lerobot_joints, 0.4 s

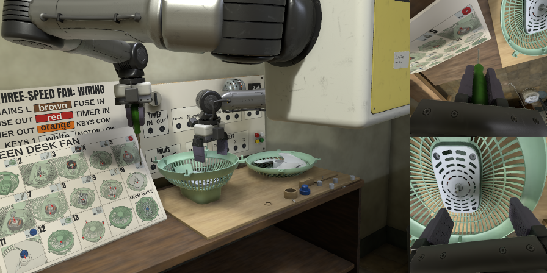R joints 62 24 -76 91 -117 91 57, 530 -83 149, 2 0 -100, 11 -99 0, 94. L joints 99 35 -107 98 96 -78 27, 543 162 294, 0 0 -100, -56 -83 0, 19. Torso joints 430. Base. Camera -314 591 431, 77 -60 -20, -62 -78 -6
{"right_j1.pos": 61.5, "right_j2.pos": 24.4, "right_j3.pos": -76.1, "right_j4.pos": 91.2, "right_j5.pos": -116.7, "right_j6.pos": 91.1, "right_j7.pos": 57.1, "right_grip.pos": 100, "left_j1.pos": 99.5, "left_j2.pos": 35.2, "left_j3.pos": -106.9, "left_j4.pos": 97.9, "left_j5.pos": 96.3, "left_j6.pos": -77.8, "left_j7.pos": 26.8, "left_grip.pos": 21, "t1.pos": 430.3, "forward.pos": 0.0, "left.pos": 0.0, "turn_left.pos": 0.0}

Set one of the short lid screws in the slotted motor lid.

{"right_j1.pos": 62.1, "right_j2.pos": 39.3, "right_j3.pos": -77.5, "right_j4.pos": 105.3, "right_j5.pos": -112.9, "right_j6.pos": 89.5, "right_j7.pos": 29.6, "right_grip.pos": 87, "left_j1.pos": 99.5, "left_j2.pos": 35.2, "left_j3.pos": -106.9, "left_j4.pos": 97.9, "left_j5.pos": 96.3, "left_j6.pos": -77.8, "left_j7.pos": 26.8, "left_grip.pos": 13, "t1.pos": 430.0, "forward.pos": 0.0, "left.pos": 0.0, "turn_left.pos": 0.0}
